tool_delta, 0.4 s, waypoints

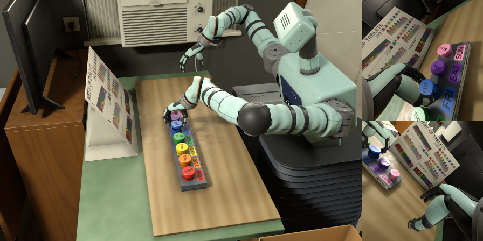R 41 710 1389, 0 100 0, -98 0 -18, 57, tips 12 4 105, 17 74 106, 4 73 105. L -24 795 1115, 0 100 0, 93 0 -35, 37, tips 12 -13 104, 18 -63 105, 4 -63 105. Base. Camera 871, -1 57 82, 100 1 0

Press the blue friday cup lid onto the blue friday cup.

R500500500500500500501t500500500m500500500 L498499508500500500484t501478495i500514497m500508498
